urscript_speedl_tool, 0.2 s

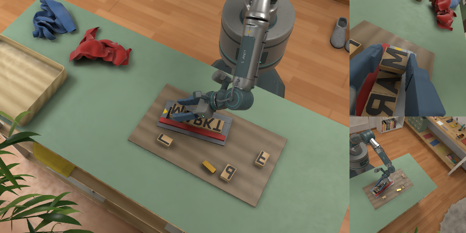R -19 1147 695, -76 57 29, 34 -3 94, 50. Base. Camera 1221, -3 87 49, 100 4 0

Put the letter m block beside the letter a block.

speedl(in_tool([0.000, -0.003, 0.002, 0.00, 0.00, 0.00]), a=5)
rq_move(143)
set_base([0.000, 0.000, 0.00])
